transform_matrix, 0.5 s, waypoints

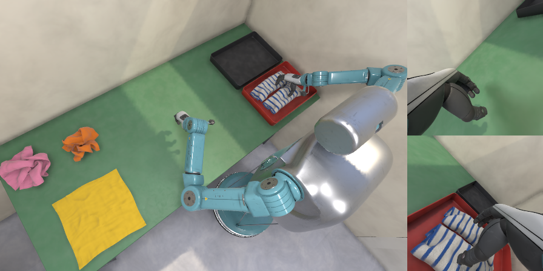R 383 -364 927, 0 0 -100, 100 3 0, 78, tips 15 0 124, 21 93 126, 4 93 125. L 531 215 902, 0 0 -100, -100 4 0, 34, tips 15 -22 124, 21 -72 126, 4 -72 125. Base. Camera 164 550 1939, 23 -34 -91, -62 -77 13
right matrix: -0.034 0.999 -0.001 0.383 0.999 0.034 -0.002 -0.364 -0.001 -0.001 -1.000 0.927; gripper: 0.078; thumb: 0.015 0.000 0.124; index: 0.021 0.093 0.126; middle: 0.004 0.093 0.125
left matrix: -0.040 -0.999 0.003 0.531 -0.999 0.040 -0.004 0.215 0.004 -0.003 -1.000 0.902; gripper: 0.034; thumb: 0.015 -0.022 0.124; index: 0.021 -0.072 0.126; middle: 0.004 -0.072 0.125
base: 0.000 0.000 0.000

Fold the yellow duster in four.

right matrix: -0.281 0.960 -0.002 0.388 0.960 0.281 0.000 -0.267 0.001 -0.002 -1.000 0.925; gripper: 0.044; thumb: 0.015 0.018 0.124; index: 0.021 0.078 0.125; middle: 0.004 0.080 0.125
left matrix: -0.313 -0.950 0.004 0.527 -0.950 0.313 -0.002 0.205 0.001 -0.004 -1.000 0.902; gripper: 0.050; thumb: 0.015 -0.014 0.124; index: 0.021 -0.079 0.126; middle: 0.004 -0.080 0.125
